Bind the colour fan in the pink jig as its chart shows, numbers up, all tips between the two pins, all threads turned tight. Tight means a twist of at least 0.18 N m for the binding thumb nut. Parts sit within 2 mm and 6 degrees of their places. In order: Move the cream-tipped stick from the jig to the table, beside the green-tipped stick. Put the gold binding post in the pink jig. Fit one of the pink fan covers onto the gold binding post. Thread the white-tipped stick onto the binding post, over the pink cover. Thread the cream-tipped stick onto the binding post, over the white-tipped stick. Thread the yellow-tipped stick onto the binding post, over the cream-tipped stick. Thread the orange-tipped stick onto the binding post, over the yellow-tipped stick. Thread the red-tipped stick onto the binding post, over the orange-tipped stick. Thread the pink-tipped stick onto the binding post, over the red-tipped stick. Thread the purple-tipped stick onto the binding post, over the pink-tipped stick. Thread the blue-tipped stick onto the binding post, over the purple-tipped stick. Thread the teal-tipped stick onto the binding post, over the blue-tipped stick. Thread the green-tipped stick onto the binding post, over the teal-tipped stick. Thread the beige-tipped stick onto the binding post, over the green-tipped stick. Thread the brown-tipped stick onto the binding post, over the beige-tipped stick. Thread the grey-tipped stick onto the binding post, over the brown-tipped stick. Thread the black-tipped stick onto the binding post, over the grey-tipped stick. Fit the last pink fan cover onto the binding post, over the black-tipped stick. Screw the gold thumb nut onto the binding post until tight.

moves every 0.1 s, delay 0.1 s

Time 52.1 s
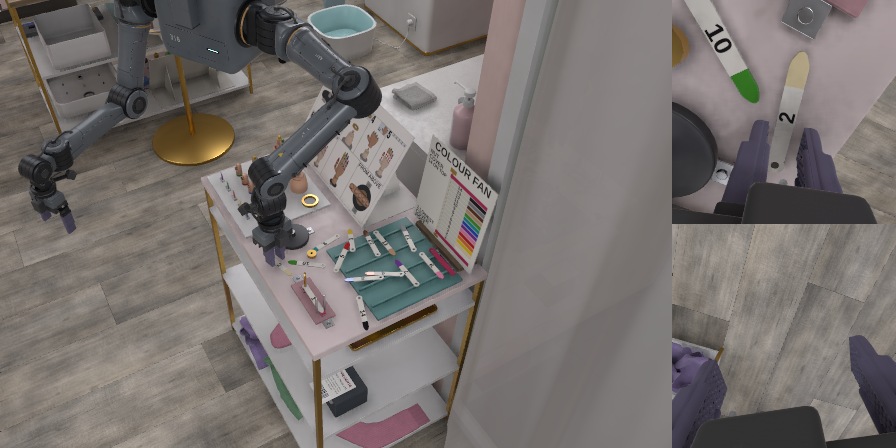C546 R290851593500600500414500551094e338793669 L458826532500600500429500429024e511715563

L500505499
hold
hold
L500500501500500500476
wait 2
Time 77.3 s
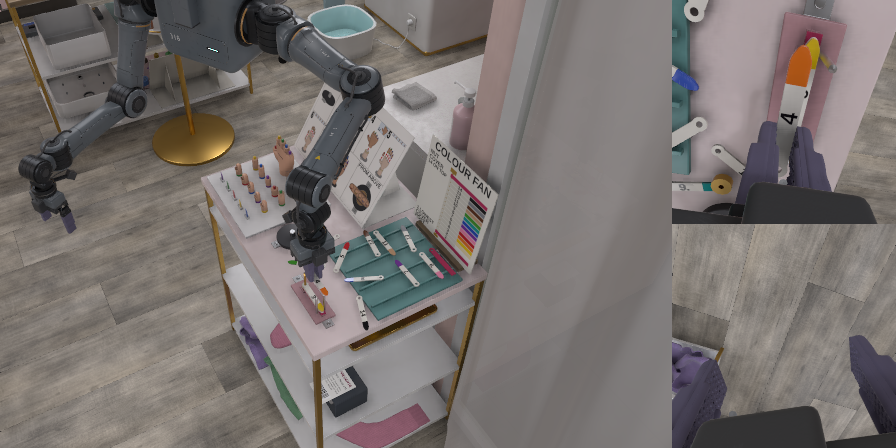C546 R290852593500600500414500551094e338792669 L484809504500600501412500452013e513716565

L497503499
L500504500
L500506500
L500510500
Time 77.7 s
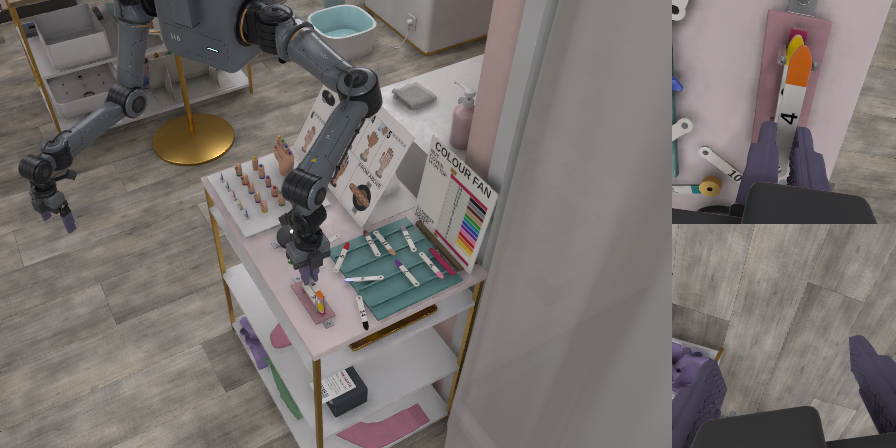C546 R290852593500600500414500551094e338792669 L482810503499600500412499452013e512716565

L500514500e496500496
L500516500e496501498
L500515499
L500515500
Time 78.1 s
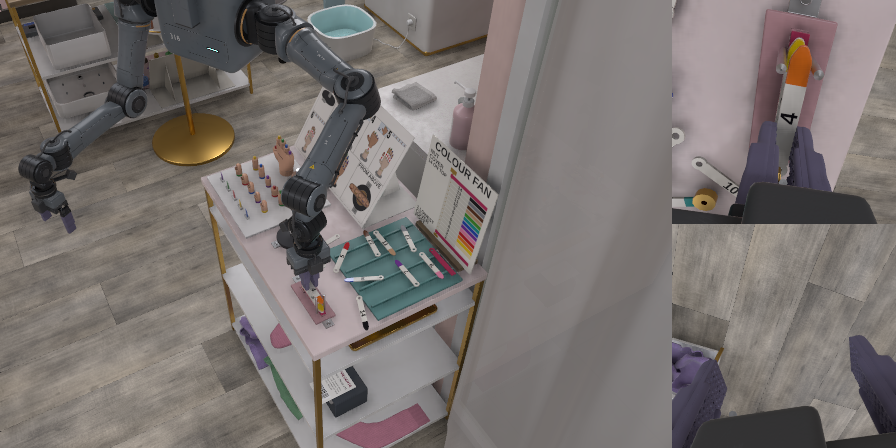C546 R290851593500600500414500551094e338792669 L482816503499600500412499452013e511717564

L500514500500500500511
L500509500
hold
hold
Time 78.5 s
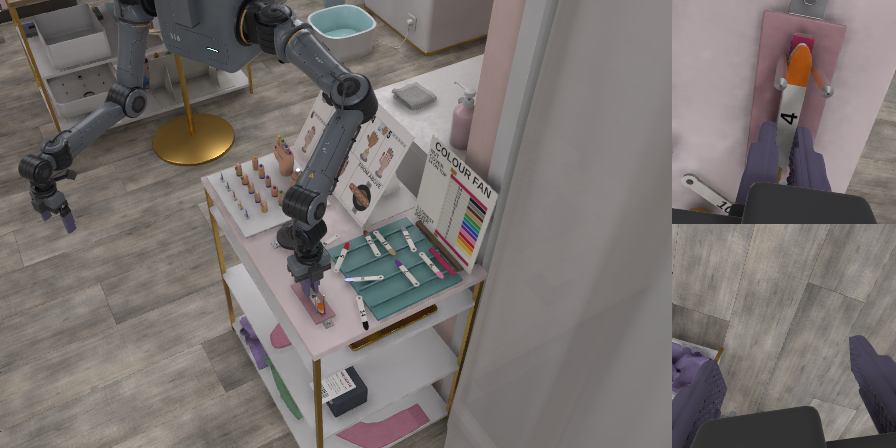C546 R290852593500600500414500551094e338792669 L482822503499600500412499452013e509719563

hold
hold
hold
hold
L500488500
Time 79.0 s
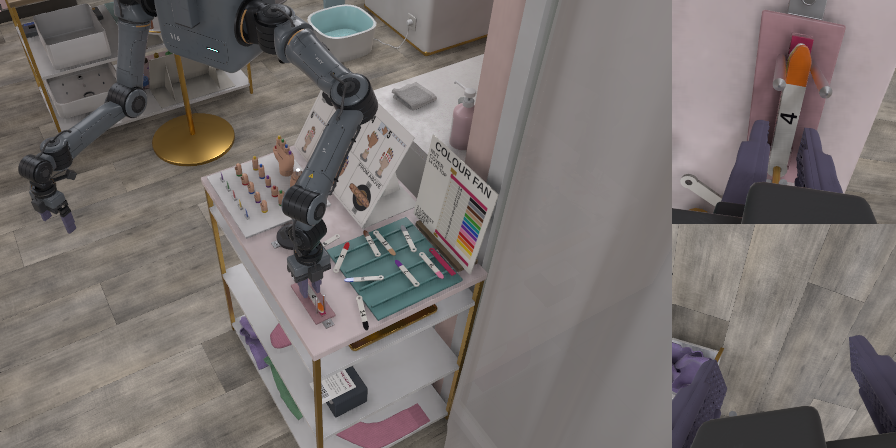C546 R290852593500600500414500551094e338792669 L482822503499600500412499452024e509719563

L500475501500501500500
L502467502500509500500
L504466504501518500500
L505477506501528501500
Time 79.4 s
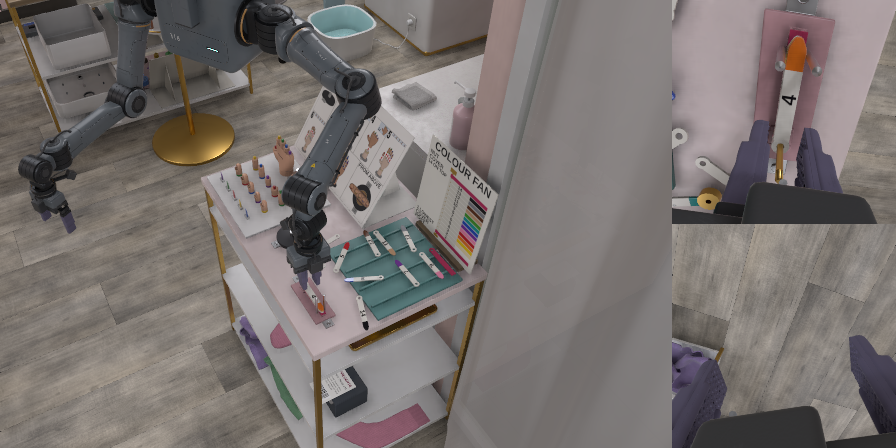C546 R290852593500600500414500551094e338792669 L482812503499600500409499458024e512716565

L506491508502536501500
L507499510502540501500
L507502509501541502500
Re499500500 L507504509501540503500e505497504
